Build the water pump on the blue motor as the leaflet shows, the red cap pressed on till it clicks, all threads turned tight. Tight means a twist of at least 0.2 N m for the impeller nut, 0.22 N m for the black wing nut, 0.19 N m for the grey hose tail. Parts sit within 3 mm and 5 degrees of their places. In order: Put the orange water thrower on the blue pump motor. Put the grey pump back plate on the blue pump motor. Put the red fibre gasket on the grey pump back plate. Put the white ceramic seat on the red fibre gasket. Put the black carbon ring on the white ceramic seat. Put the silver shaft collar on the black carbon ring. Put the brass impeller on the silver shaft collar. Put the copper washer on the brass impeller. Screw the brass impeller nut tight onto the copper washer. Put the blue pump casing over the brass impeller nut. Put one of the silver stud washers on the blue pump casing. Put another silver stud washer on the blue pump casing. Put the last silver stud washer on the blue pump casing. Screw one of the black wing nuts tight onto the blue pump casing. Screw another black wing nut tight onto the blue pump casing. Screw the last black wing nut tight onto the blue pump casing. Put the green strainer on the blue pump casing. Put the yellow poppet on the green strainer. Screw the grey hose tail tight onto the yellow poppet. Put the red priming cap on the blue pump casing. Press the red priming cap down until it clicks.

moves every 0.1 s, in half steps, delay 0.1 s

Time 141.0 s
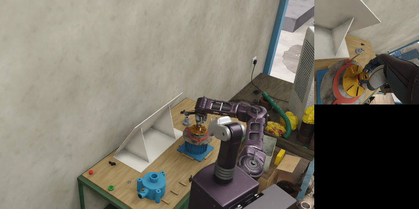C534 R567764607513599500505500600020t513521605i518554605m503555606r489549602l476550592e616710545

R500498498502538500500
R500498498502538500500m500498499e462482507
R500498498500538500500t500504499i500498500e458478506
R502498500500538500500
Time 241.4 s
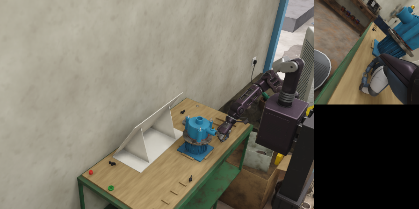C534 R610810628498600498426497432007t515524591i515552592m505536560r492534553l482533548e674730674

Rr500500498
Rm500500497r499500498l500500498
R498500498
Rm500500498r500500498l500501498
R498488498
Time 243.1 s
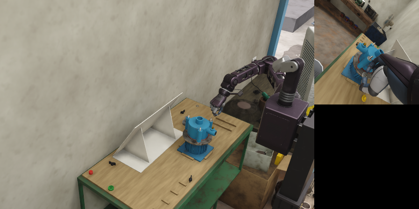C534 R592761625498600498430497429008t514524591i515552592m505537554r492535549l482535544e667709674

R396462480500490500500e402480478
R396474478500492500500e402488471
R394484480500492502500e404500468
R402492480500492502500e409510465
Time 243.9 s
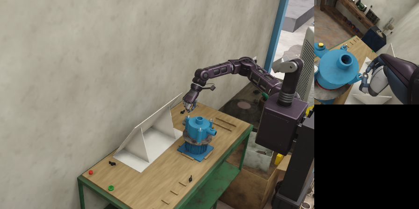C534 R555753618498600497438497422008t514524591i515552592m505537554r492535549l482535544e631706662

hold
hold
hold
hold
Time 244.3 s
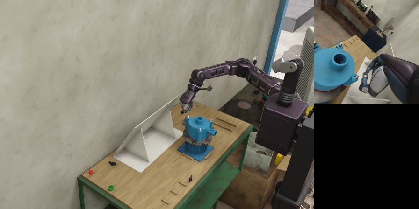C534 R552754618498600498439497421008t514524591i515552592m505537554r492535549l482535544e627708660

hold
R508506491502500498500
R515514486505500497500
R512518488505500497500
R505518493
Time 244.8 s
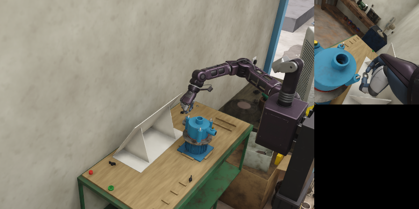C534 R553755617499600499439498421008t514524591i515552592m505537554r492535549l482535544e628707660

hold
hold
hold
hold
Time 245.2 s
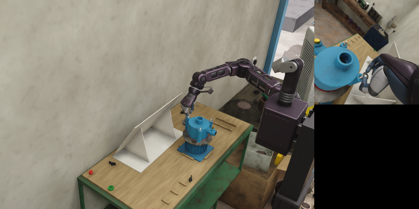C534 R554757616500600500439500421008t514524591i515552592m505537554r492535549l482535544e627708660

hold
hold
R501500496
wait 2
R501500496
R501504496
R501506496
R501506496
R501506496
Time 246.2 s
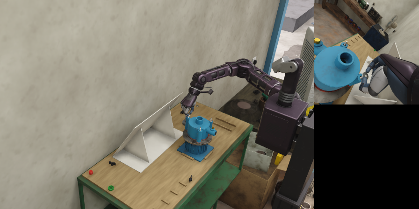C534 R554758616500600500439500421008t514524591i515552592m505537554r492535549l482535544e627708660

R501508496
R501510496
R500512498t501504498i501496498
R500512498t500501499i500498499
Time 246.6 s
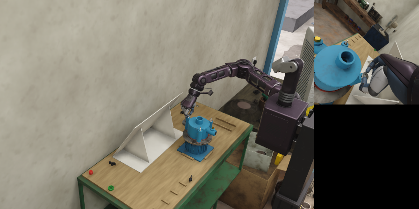C534 R554760616500600500439500421008t514524591i515552592m505537554r492535549l482535544e627709660

R500512498t500499500i500501500
Rt499496500i499503500
R501502496t499494500i499506500
Rt499497500i499507500m500499504r500499502l500500502
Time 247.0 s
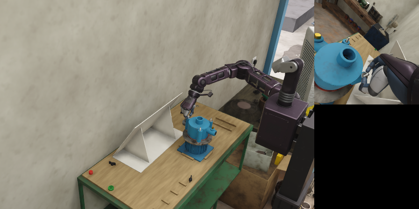C534 R554762616500600500439500421010t515523591i515553592m505537554r492535549l482535544e627711660

Rm500500505r500498503l500498504
Rm500500505r500499505
Rm500500504l500500502
Rr500501503l500500501
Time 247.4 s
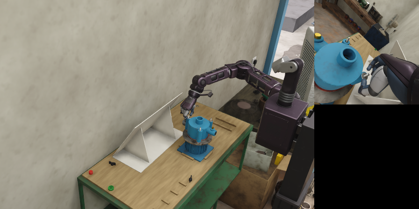C534 R554762616500600500439500421016t514519591i514559592m505537559r492533552l482533547e627711660

R500486498m500500502l501500502
R502464500502502500500l501499502e506472499
R507442518502510500500t500499500r500500501l500500501
R514430543500522500500l500500501
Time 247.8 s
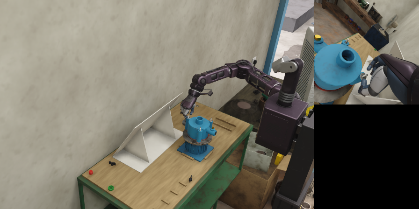C534 R554760617500600500438500421016t514520591i514560592m505537562r492534555l482533549e628709660

R522434569498532500500
R525446584500538500500
R526462588500540500500e563470522
R526476588500542500500
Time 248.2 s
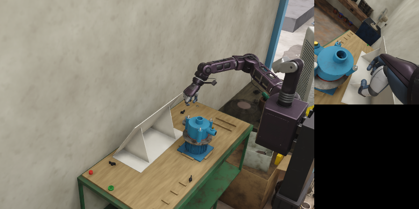C534 R557747629499600500424500435017t514519591i514560592m505537562r492534555l482533550e637702664

R527496586500542502500
R527522586500542502500
R527546586500540500500
R526562588500540500500e542518516
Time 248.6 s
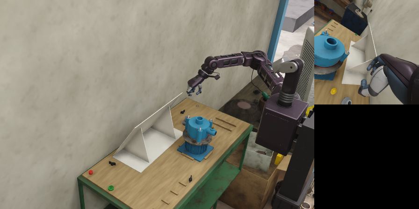C534 R563746647498600499409498459017t514519591i514560592m505537562r492534555l482533550e649700669

R525568586502540500500
R525568586502542500500
R527570586502542500500
R526570588500540502500
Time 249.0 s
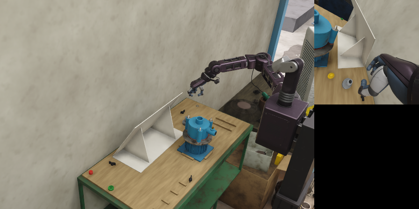C534 R568759666498600500401498487017t514519591i514560592m505537562r492534555l482533550e656704671

R526570588502540502500e515526507
R526570588502542502500e511522504
R527570586502542500500e504524503
R527568586500540500500
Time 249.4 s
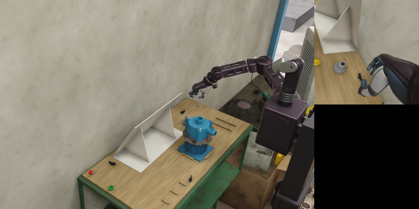C534 R573774684497600500401497515017t514519591i514560592m505537562r492534555l482533550e660709673

R525566586502540500500e497548504
R525566586502540500500e494548501
R524564580502538500500
R519556571502534500500
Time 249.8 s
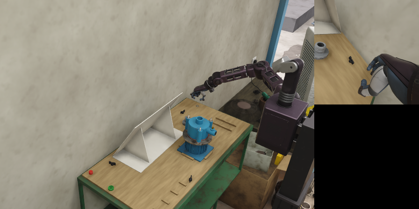C534 R578787702497600501409497542017t514519591i514560592m505537562r492534555l482533550e659718673

R516544556502526500500
R513532541502520500500
R507520526500514500500
hold
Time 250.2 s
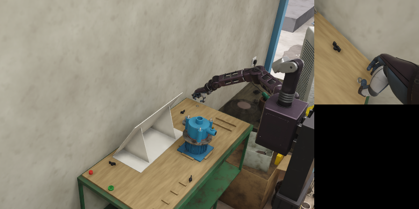C534 R582797715497600502419497559017t514519591i514560592m505537562r492534555l482533550e655725673

R500500500
hold
hold
hold
R500516502
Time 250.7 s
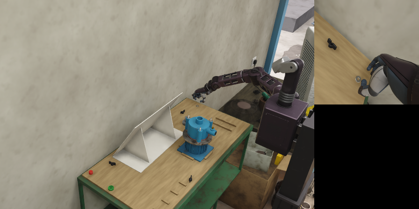C534 R582799716498600501421497561017t514519591i514560592m505537562r492534555l482533550e654726672

R501532504502500500500
R501544504
R502540500
R500532498
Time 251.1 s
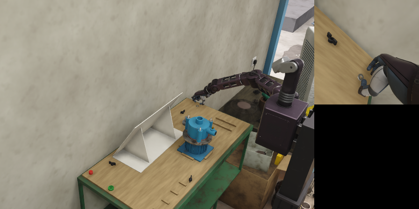C534 R582805718497600502421497561017t514519591i514560592m505537562r492534555l482533550e652730671

R500522498
hold
hold
R501498496
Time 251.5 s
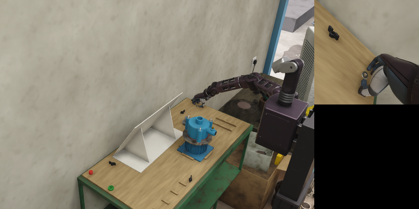C534 R582809718497600502421497561017t514519591i514560592m505537562r492534555l482533550e651734670

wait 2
R499498496
Rt501505500i501494500
hold
Ri501494500
Rt500502500i500494500
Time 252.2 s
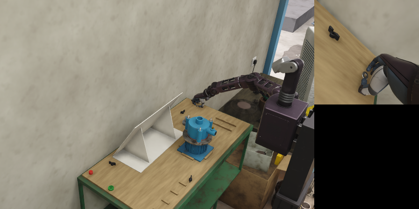C534 R582809717497600502421497561011t514522591i515555592m505537562r492534555l482533550e651734670

Rt500502500i500494500
Rt500502500i501494500
Rt500500499i500498499
R501500496t501503498i501496497m500500498r500500498l500500498
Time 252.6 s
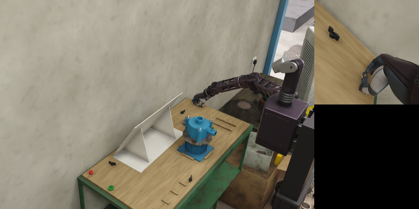C534 R582809717497600502421496561007t514523591i515550593m505537562r492534555l482533550e651734670

Rt501504497m500500497
Rt501506498i501495498r500500497l501500498
Rt500505498m500500497l501500498
Rr500500498
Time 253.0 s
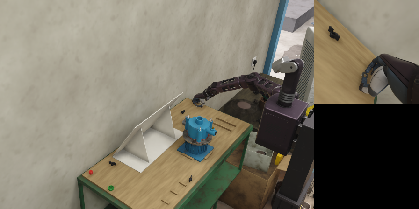C534 R582809717497600502421497561007t515524591i515551592m505537560r492534553l482533548e651734670

Ri501494497m500500497r500500498l500500498
hold
R499488494500498500500m500500498r500500498l500500498
R498466487e509468508
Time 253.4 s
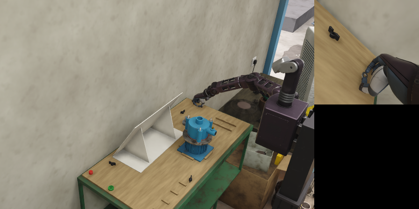C534 R582809717497600502421497561007t515524591i515550592m505537556r492534551l482533546e651734670

R496446469500490500500
R493436438500480500500m500500499r499501499l500501499
R492438413500472500500
R490440400500468500500
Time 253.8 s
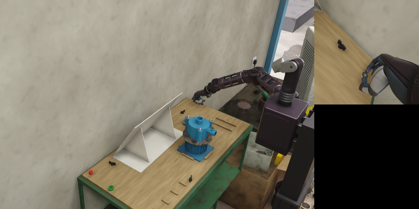C534 R580799709497600502416497554007t515524591i515550592m505537555r492534549l482534544e655726672

R487444396500466500500
R487446394498466500500e522460502
R487446394498466500500
R486446392498466500500
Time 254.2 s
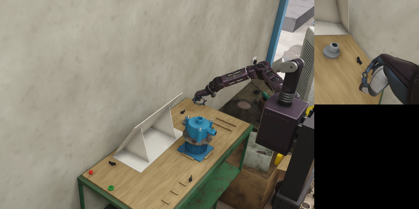C534 R578788690497600501406496533007t515524591i515550592m505537554r491535549l482534544e661717674

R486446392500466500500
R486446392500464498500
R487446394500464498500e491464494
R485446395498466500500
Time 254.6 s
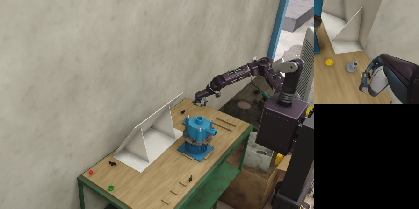C534 R576778669497600501401497510007t515524591i515550592m505537554r491535549l482534544e662711673

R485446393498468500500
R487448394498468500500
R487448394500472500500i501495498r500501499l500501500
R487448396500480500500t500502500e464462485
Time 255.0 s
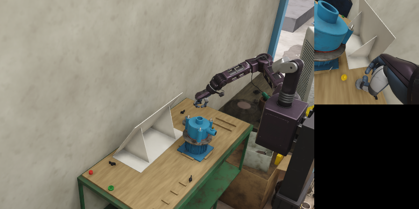C534 R573767648497600500401497488000t515528589i516545590m505537554r491535549l482534544e658705672

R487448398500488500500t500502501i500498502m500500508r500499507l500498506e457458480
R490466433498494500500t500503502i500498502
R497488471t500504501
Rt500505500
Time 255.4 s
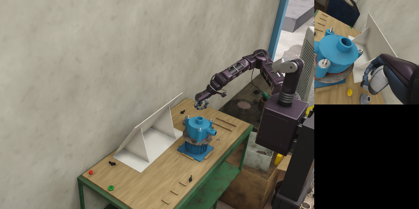C534 R571759632497600500402497480000t515531590i516543592m505537561r491534555l482532549e651698669

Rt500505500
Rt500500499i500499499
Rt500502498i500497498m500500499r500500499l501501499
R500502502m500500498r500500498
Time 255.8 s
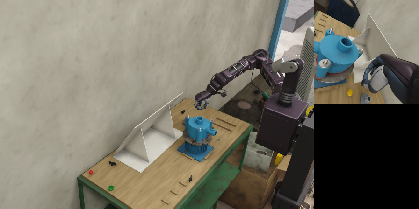C534 R571759632497600499402497480000t514533591i516543592m505537562r491534555l482532550e651698669

R503514519t500497500i500504500m500500499r500500499
R505528540t500490501i499513500m500500501l500500501
R507542560t500486501i498517500r500500501
R508554575
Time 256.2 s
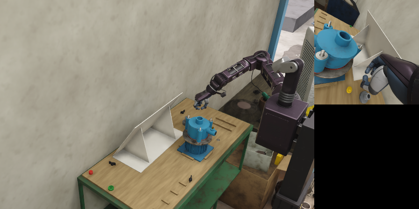C534 R571763637497600499402497480004t514527591i515551591m506537562r491534554l482533549e653700670

R507558583
R508560587
R508562587502498500500t500499499
R508560587
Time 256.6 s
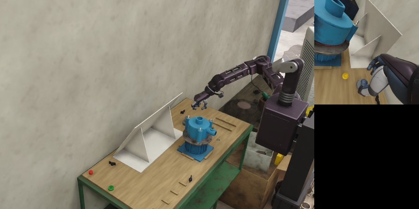C534 R573775655497600499402497480017t514519591i514560591m505537562r491534555l482533550e658708672

R508560587
R508560587
R509558583
R508554579
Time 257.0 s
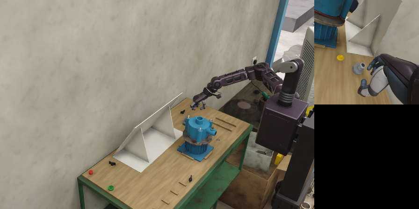C534 R575787673497600499402497479017t514519590i514560591m505537562r491534555l482533550e660719674

R506548568
R506540556e483536495
R504528542
R503520529
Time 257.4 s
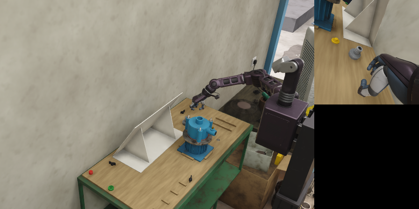C534 R576797686497600499402497479017t514518590i514560591m505537562r491534555l482533550e658729673

R502510513
R500502502500498500500
hold
hold
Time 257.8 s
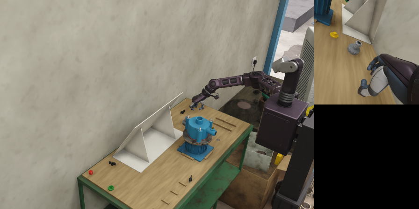C534 R576799689497600499402497478017t514518590i514560591m505537562r491534555l482533550e656732672

R511498474502498500500
R522498449502492500500
R534496419500488500500
R541496402500484500500e547474509
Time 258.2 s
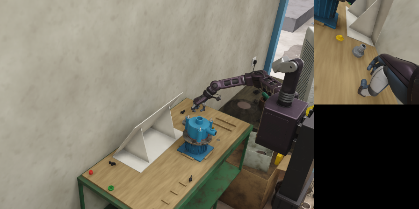C534 R579799683497600500403497475017t514518590i514560591m505537562r491534555l482533550e659731673

R545498390500482500500e546472507
R548500387498482500500e536472505
R546498386498482500500e526474503
R546498386498482500500e522478502
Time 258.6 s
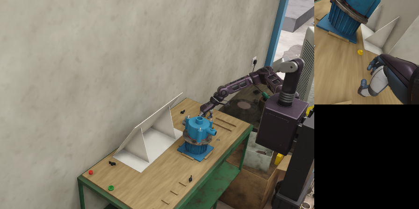C534 R588799662497600499407497464017t514518590i514560591m505537562r491534555l482533550e667725674

R546498386500482500500e516488501
R545500388500482498500e516500501
R541500402500484498500e514510501
R534500415498486500500
